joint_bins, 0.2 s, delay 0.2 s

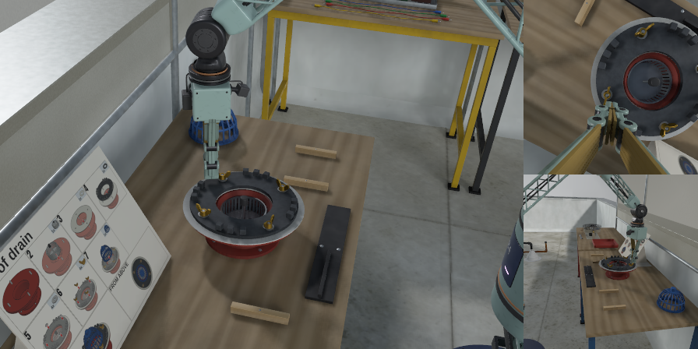R joints -7 44 89 -1 48 -14, 874 100 131, -2 -1 -100, -37 93 0, 0. Torso joints 146. Base. Camera 517 1266 931, 16 -82 -55, -97 -23 5

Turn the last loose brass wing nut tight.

131 122 141 127 121 129 0 128 128 128 128
